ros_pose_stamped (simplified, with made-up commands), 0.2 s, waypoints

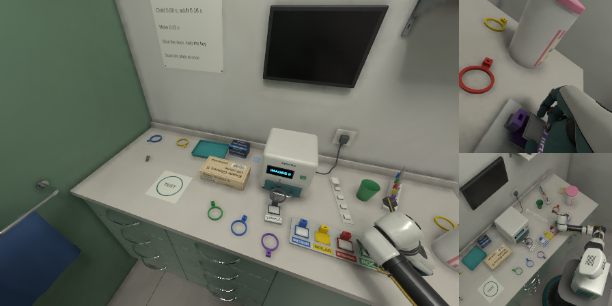R 297 -549 33, 10 -4 -99, -33 -94 0, 22, tips 17 21 107, 17 72 108, 7 44 66, -10 41 59, -22 41 54. Base. Camera 75 -8 669, 77 -2 -64, -3 -100 0
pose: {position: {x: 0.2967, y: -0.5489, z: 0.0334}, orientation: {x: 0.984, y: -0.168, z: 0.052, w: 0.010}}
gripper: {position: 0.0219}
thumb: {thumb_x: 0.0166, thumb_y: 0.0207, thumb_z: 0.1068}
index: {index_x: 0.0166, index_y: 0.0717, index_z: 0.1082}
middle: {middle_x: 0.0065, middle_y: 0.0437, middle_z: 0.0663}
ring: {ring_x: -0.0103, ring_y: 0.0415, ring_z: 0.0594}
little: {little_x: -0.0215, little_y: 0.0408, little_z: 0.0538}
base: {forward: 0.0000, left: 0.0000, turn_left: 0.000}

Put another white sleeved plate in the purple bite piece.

pose: {position: {x: 0.2979, y: -0.5499, z: 0.0270}, orientation: {x: 0.984, y: -0.171, z: 0.054, w: 0.010}}
gripper: {position: 0.0071}
thumb: {thumb_x: 0.0163, thumb_y: 0.0238, thumb_z: 0.1056}
index: {index_x: 0.0175, index_y: 0.0678, index_z: 0.1065}
ring: {ring_x: -0.0105, ring_y: 0.0417, ring_z: 0.0591}
little: {little_x: -0.0207, little_y: 0.0399, little_z: 0.0546}
